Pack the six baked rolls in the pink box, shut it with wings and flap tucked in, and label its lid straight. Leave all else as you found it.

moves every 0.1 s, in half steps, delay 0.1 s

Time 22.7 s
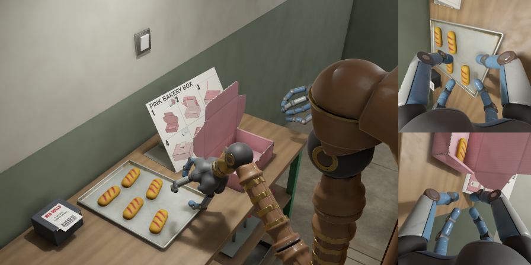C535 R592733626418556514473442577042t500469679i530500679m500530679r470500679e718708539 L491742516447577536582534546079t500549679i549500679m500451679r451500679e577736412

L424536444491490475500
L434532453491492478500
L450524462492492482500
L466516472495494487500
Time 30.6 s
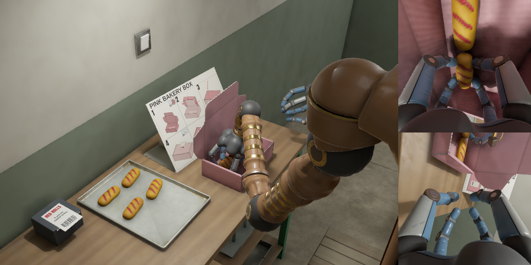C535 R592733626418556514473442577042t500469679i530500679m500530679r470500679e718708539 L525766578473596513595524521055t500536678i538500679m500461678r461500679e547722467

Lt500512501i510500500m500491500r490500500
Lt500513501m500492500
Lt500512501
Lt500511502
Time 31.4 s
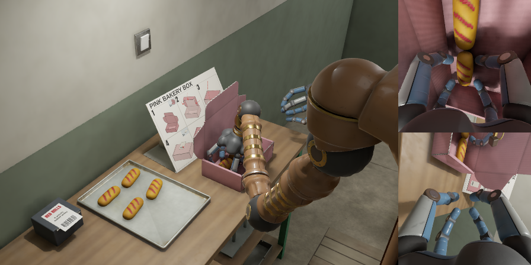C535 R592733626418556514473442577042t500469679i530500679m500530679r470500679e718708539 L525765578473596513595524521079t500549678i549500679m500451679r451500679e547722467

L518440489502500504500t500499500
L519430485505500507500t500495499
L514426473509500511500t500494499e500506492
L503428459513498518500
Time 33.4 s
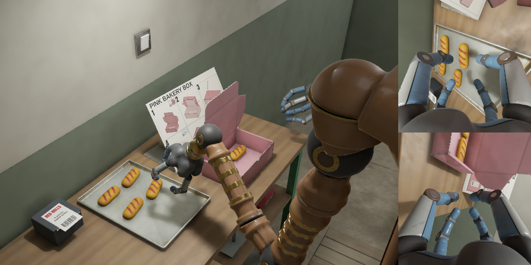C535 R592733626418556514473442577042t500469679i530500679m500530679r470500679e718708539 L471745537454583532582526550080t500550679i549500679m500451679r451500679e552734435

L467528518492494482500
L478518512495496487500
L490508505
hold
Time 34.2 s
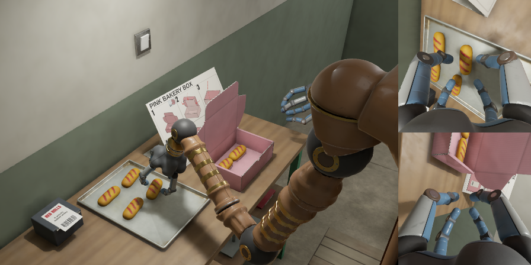C535 R592733626418556514473442577042t500469679i530500679m500530679r470500679e718708539 L463753541465591524583518553080t500550679i549500679m500451679r451500679e541729444

L485514508488500481500t500502500i502500500m500498500
L481518512485500475500e439464545
L479520514482500475500e435458549
L479522511482500475500
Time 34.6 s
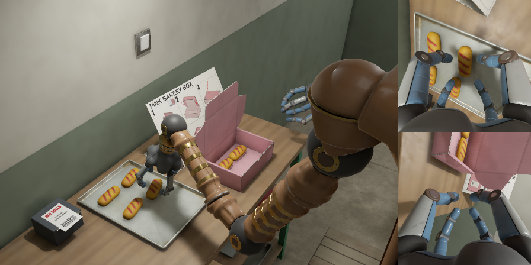C535 R592733626418556514473442577042t500469679i530500679m500530679r470500679e718708539 L460756543477596516585512552085t500552679i552500679m500448679r448500679e532724451

L485524510483500474500
L492530506486500479500
L494536500491500486500
L497534497495500490500
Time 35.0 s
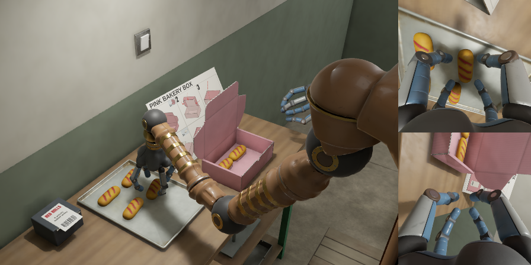C535 R592733626418556514473442577042t500469679i530500679m500530679r470500679e718708539 L457762545495600503586503551085t500552679i552500679m500448679r448500679e521716461

L499524499498500493500
L500514497
L500504497500500500500
hold
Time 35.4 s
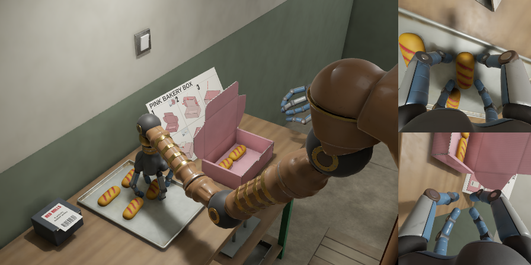C535 R592733626418556514473442577042t500469679i530500679m500530679r470500679e718708539 L457768545500600500586500551084t500552679i552500679m500448679r448500679e519714463

Lr499500500
Lt500497500i498500500m500503500r503500500
Lt500491500i492500500m500508500r509500500
Lt500488500i489500500m500512500r512500500
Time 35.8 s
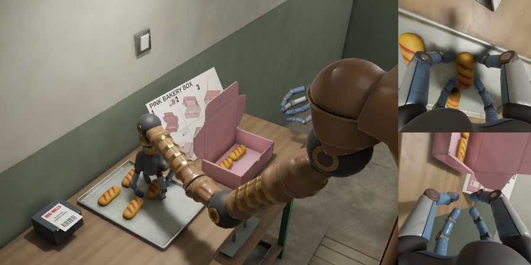C535 R592733626418556514473442577042t500469679i530500679m500530679r470500679e718708539 L457768545500600500586500551082t500550679i551500679m500449679r449500679e519714463

Lt500495500i490500500r505500500
Lt500495500i495500500m500505500r505500500
Lt500498500i499500500r502500500
Lt500496499i497500499m500504499r505500499
Lt500496499i496500499r505500499
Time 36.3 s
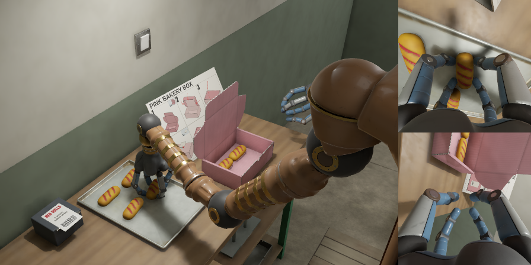C535 R592733626418556514473442577042t500469679i530500679m500530679r470500679e718708539 L457768545500600500586500551063t500541679i541500679m500459679r458500679e519714463

Lm500504499
Lt500497499m500503499r504500499
hold
L500498497501500501500
L503478497505500507500i498500500
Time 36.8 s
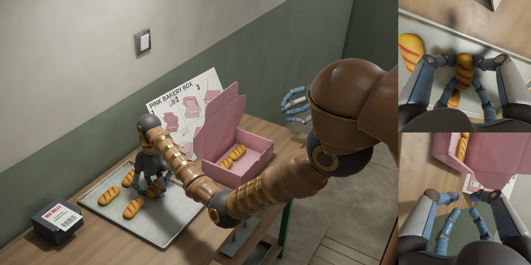C535 R592733626418556514473442577042t500469679i530500679m500530679r470500679e718708539 L457768545500600500586500551056t500537678i539500678m500462678r463500678e519714463

L505452494509500514500
L510436490513500518500
L514430488514500521500t500499500
L518434484515502525500m500501500r501500500
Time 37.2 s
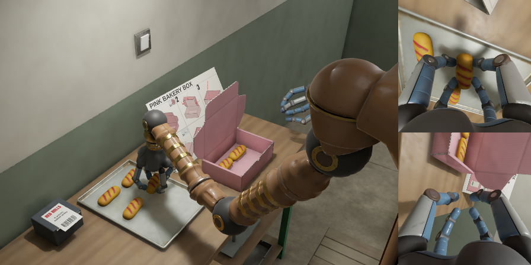C535 R592733626418556514473442577042t500469679i530500679m500530679r470500679e718708539 L458759545491599507586504551055t500537678i538500678m500462678r463500678e524718459

L525444479517504526500i500500499
L532458475517506529500r500500501
L536468473515506531500i501500500m500500501
L546476471515508531500t500500501
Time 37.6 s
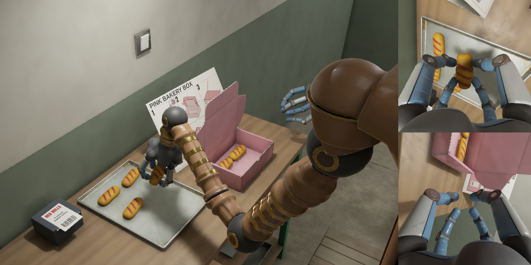C535 R592733626418556514473442577042t500469679i530500679m500530679r470500679e718708539 L462747542474595518585514550055t500537678i538500678m500462678r463500678e534726449

L558478472514510529500r500500499
L576478477511510526500
L591478484508510521500i499500500r501500499
L600480492502508513500r501500500
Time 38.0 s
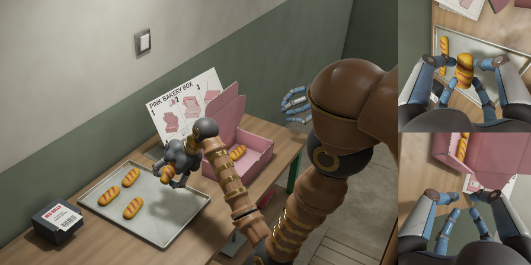C535 R592733626418556514473442577042t500469679i530500679m500530679r470500679e718708539 L475741537454583531584529546057t500537679i540500678m500461679r462500678e552733435

L602482502497508506500
L598486515494508503500
L596490529493508499500
L591496543493506496500
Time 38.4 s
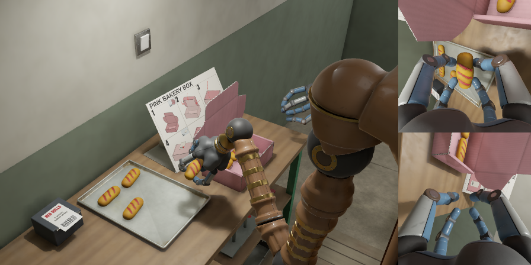C535 R592733626418556514473442577042t500469679i530500679m500530679r470500679e718708539 L498737538451580534585534541057t500537679i539500678m500461679r462500679e562735430

L584500553493506493500
L577504564491508492500
L571506571491508492500e460482569
L565510577494506492500e460478572
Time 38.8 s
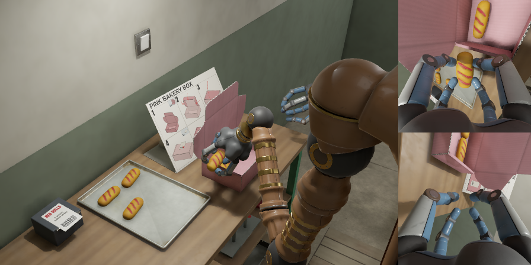C535 R592733626418556514473442577042t500469679i530500679m500530679r470500679e718708539 L517737550456584532588533534056t500537679i539500678m500461679r462500679e558733439

L561510578495506490500
L561510578494508489500
L561510578494508489500
L560510580495508490500
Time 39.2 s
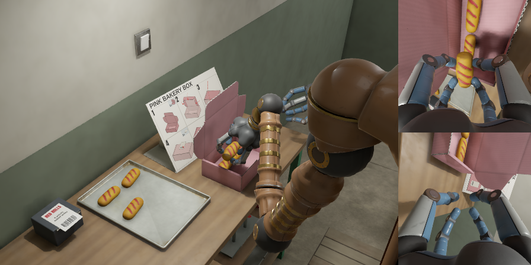C535 R592733626418556514473442577042t500469679i530500679m500530679r470500679e718708539 L531740568462588529591530529056t500537679i539500678m500461679r462500679e551728456

L558510578495508490500
L551508566495506490500
L542506552497506492500
L530504538
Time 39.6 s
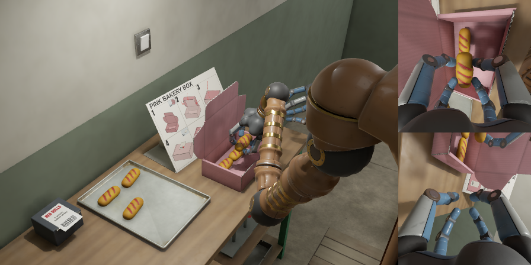C535 R592733626418556514473442577042t500469679i530500679m500530679r470500679e718708539 L544743585468591525594526523056t500537679i539500678m500461679r462500679e550720472

L519502526501504496500
L510500512
hold
hold
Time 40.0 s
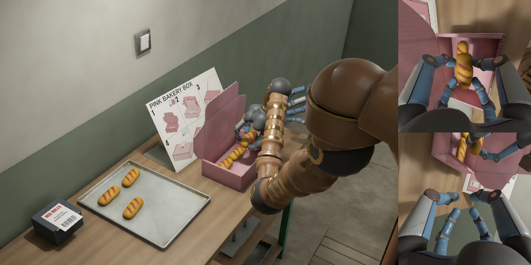C535 R592733626418556514473442577042t500469679i530500679m500530679r470500679e718708539 L549744592471592525595524520056t500537679i539500678m500461679r462500679e551716478

L498498496501500499500
L498500496500500497500
L497510500494500489500
L496522502486500479500
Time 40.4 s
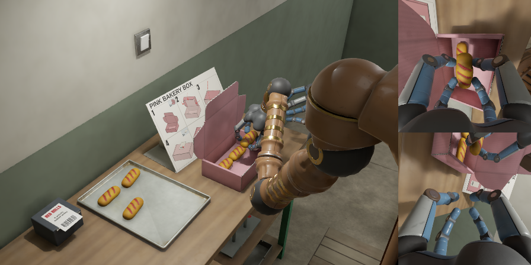C535 R592733626418556514473442577042t500469679i530500679m500530679r470500679e718708539 L549744592472593525595523520056t500537679i539500678m500461679r462500679e550716478

L496528502481500474500
L496530502480500471500
L494528503482500470500e482468535
L496530502482500472500e482468535
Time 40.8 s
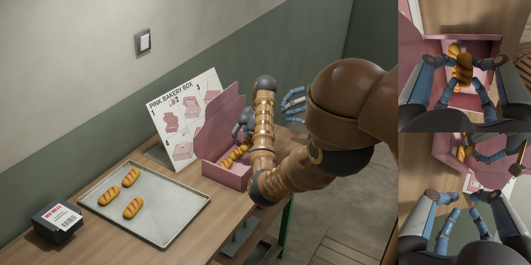C535 R592733626418556514473442577042t500469679i530500679m500530679r470500679e718708539 L549750592490599513598508519056t500537679i539500678m500461679r462500679e549712484

L497534500485500475500
L501536499489500479500
L503538497492502488500
L503538497495500493500
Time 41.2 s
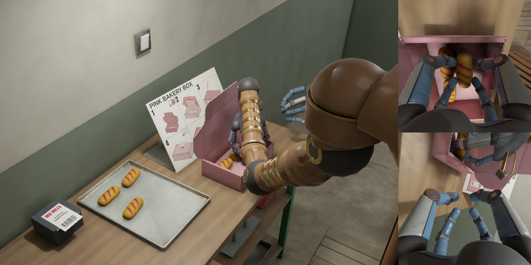C535 R592733626418556514473442577042t500469679i530500679m500530679r470500679e718708539 L550759593509600500598491519056t500537679i539500678m500461679r462500679e546707489

L503534497498500496500
L503528497500500497500
L501516496
hold
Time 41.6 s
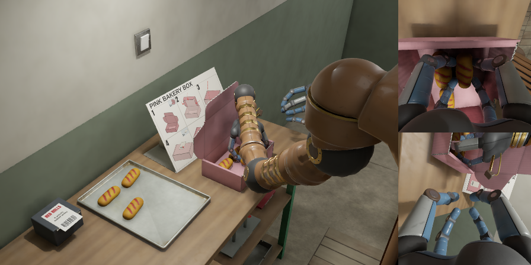C535 R592733626418556514473442577042t500469679i530500679m500530679r470500679e718708539 L551766593513599497597488519056t500537679i539500678m500462679r462500679e546706490

hold
Li501500501m501499500r499500500
Lt500505500i505500501m501495500r495500500
Lt500510499i509500500m501490500r491500500
Lt500511499i510499500m501489500r491500500
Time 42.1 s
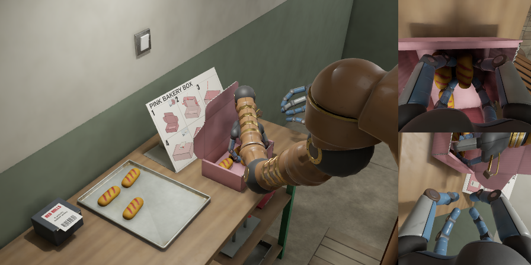C535 R592733626418556514473442577042t500469679i530500679m500530679r470500679e718708539 L551767593513599498597488519057t500539679i540501679m499462678r460500679e547706490

Lt500507500i509499500m501489501
Li508499501m500490501
Lm500491502
Li505499501m500492502r499500500
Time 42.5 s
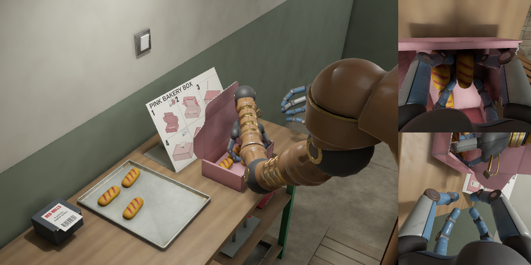C535 R592733626418556514473442577042t500469679i530500679m500530679r470500679e718708539 L551767593513599498597488519076t500549679i548500678m500454677r452500679e547706490

L497488497500500500500m500492502
L494466497503500503500i502500501m501492503
L494446497506500508500i500500501m500499501
L497438494509500514500i497500500m500504500
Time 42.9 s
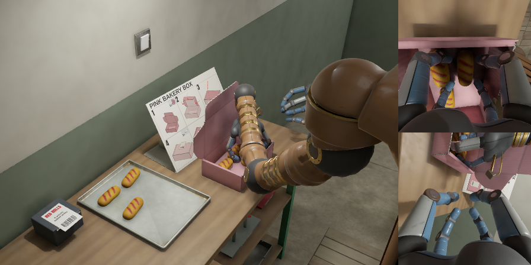C535 R592733626418556514473442577042t500469679i530500679m500530679r470500679e718708539 L550764593512599499598489519084t500550679i553499679m500446680r451500679e546707489

L500444494514500521500m500505499
L501456493518500528500
L502462491520500529500
L502464491521500530500
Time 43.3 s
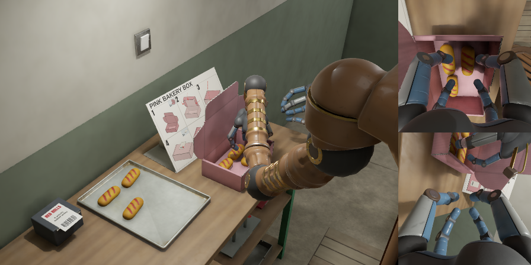C535 R592733626418556514473442577042t500469679i530500679m500530679r470500679e718708539 L549752592496599510598502518080t500550679i550500679m500450679r451500679e547711485

L497466483520500529500
L485468467518498528500
L467474448514498524500e495532446
L450484427508496515500e492536435
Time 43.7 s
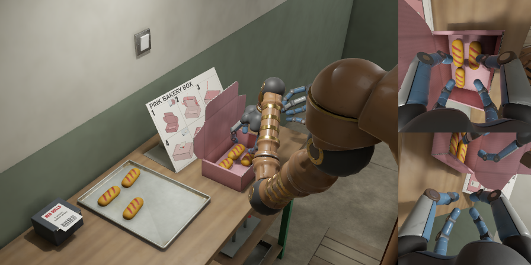C535 R592733626418556514473442577042t500469679i530500679m500530679r470500679e718708539 L547744589475594524596520520080t500549679i550500679m500450679r451500679e550717476

L439488413506496508500e499538428
L437490409505496507500e506536423
L437490409503494508500e511532426
L437492409502494510500
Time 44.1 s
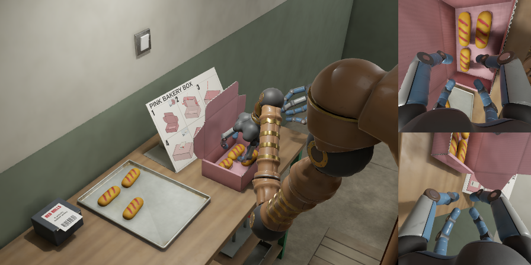C535 R591733626418556514473442577042t500469679i530500679m500530679r470500679e718708539 L535741572467590530593526524080t500549679i550500679m500450679r451500679e550726459

L437492409503494508500
L436490411503496508500
L434490409503496508500
L434492409503494508500
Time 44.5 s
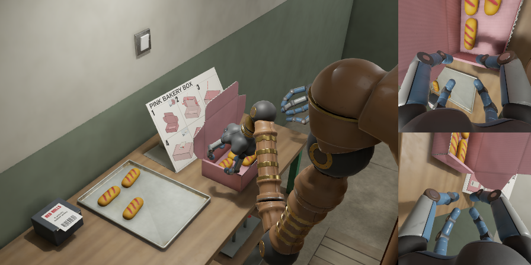C535 R592733626418556514473442577042t500469679i530500679m500530679r470500679e718708539 L521738552461587532591531528080t500549679i550500679m500450679r451500679e556733442

L430494414503494508500
L425498419503494506500
L417504428502494504500
L410510438500494500500
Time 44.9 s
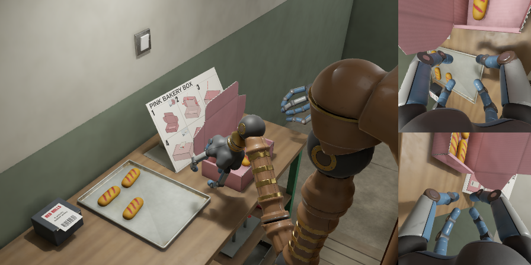C535 R592733626418556514473442577042t500469679i530500679m500530679r470500679e718708539 L506737533456584533588534532080t500549679i550500679m500450679r451500679e564735428

L405516447499494499500
L399522459498494496500
L398526469498494493500
L397528479497494492500
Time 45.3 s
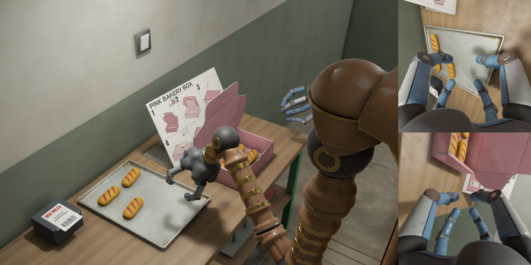C535 R592733626418556514473442577042t500469679i530500679m500530679r470500679e718708539 L485740522456585531588532535080t500549679i550500679m500450679r451500679e563736425

L399530483497494492500
L399530483497494492500
L406528484497494492500
L419524488497496492500
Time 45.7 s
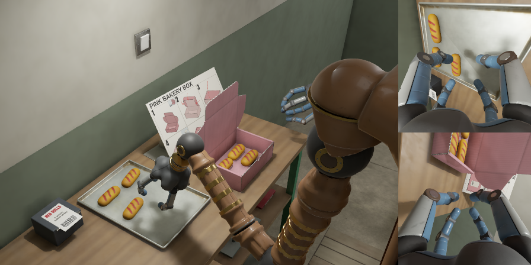C535 R592733626418556514473442577042t500469679i530500679m500530679r470500679e718708539 L462748518461588527588527539080t500549679i550500679m500450679r451500679e552734431

L436518490498498493500
L456512492500498497500
L474506493501498499500
L490502493
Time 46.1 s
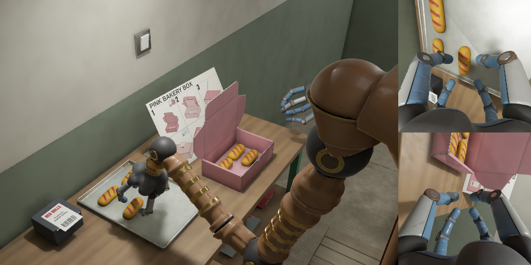C535 R591733626418556514473442577042t500469679i530500679m500530679r470500679e718708539 L447752516465591524589523540080t500549679i550500679m500450679r451500679e542731435

hold
hold
hold
L495508506493500490500t500503500i502500500m500498500r497500500e465488514
